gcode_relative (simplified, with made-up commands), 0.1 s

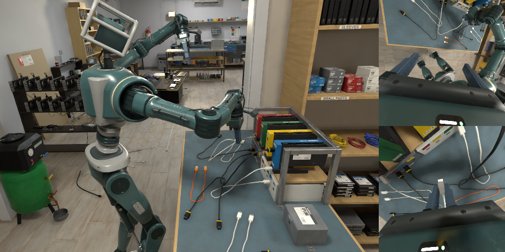R 463 -379 1003, 10 -11 -99, -80 -60 -1, 15. L 453 10 1329, -9 -43 -90, -59 -71 40, 110. Base. Camera -287 -1109 1514, 51 77 -39, 83 -56 -3

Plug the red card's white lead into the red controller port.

T1 G91 G1 X12.9 Y-7.2 Z-17.7 A-3.2 B-2.3 C3.5 S0.0
